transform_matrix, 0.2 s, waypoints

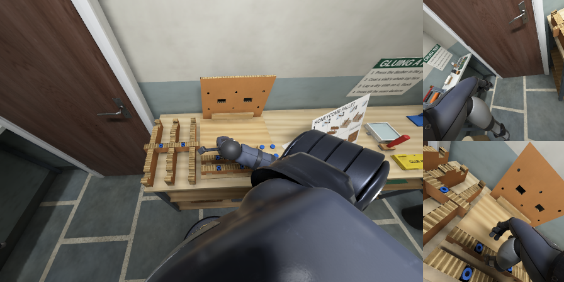R 362 -298 108, 0 0 -100, 83 -56 0, 40, tips 15 20 124, 24 74 126, 7 74 125, -10 41 66, -21 39 60. L 379 420 257, 0 0 -100, -100 0 0, 96, tips 15 12 123, 21 -106 124, 4 -106 125, -13 -107 122, -28 -104 102. Base. Head -38 55. Camera 106 -44 724, 45 -35 -82, -61 -79 0
right matrix: 0.561 0.828 0.000 0.362 0.828 -0.561 -0.001 -0.298 -0.001 0.001 -1.000 0.108; gripper: 0.040; thumb: 0.015 0.020 0.124; index: 0.024 0.074 0.126; middle: 0.007 0.074 0.125; ring: -0.010 0.041 0.066; little: -0.021 0.039 0.060
left matrix: 0.000 -1.000 0.000 0.379 -1.000 0.000 0.000 0.420 0.000 0.000 -1.000 0.257; gripper: 0.096; thumb: 0.015 0.012 0.123; index: 0.021 -0.106 0.124; middle: 0.004 -0.106 0.125; ring: -0.013 -0.107 0.122; little: -0.028 -0.104 0.102
base: 0.000 0.000 0.000
head: -0.655 0.966

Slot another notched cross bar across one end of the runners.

right matrix: 0.563 0.826 0.005 0.354 0.826 -0.563 -0.016 -0.304 -0.010 0.013 -1.000 0.098; ring: -0.010 0.041 0.065
left matrix: 0.000 -1.000 0.000 0.380 -1.000 0.000 0.000 0.420 0.000 0.000 -1.000 0.257
base: 0.000 0.000 0.001
head: -0.650 0.965
